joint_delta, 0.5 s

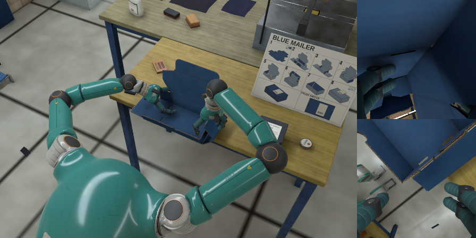R joints 141 69 -85 104 115 -88 101, 494 -128 925, 1 9 -100, 81 -58 -4, 78, tips 0 -48 145, 12 47 146, -12 46 147. L joints 81 72 -42 104 -77 40 42, 613 101 836, 38 -77 -51, 92 23 33, 57, tips 0 38 145, 12 -36 146, -12 -37 147. Torso joints 297. Base. Camera -269 -467 1976, 55 34 -77, 52 -86 -1

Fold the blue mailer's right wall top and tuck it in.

R442544468616385630737501i500500500m500500500 L491501491510462473502501t500499500i500496503m500500500 B500500500
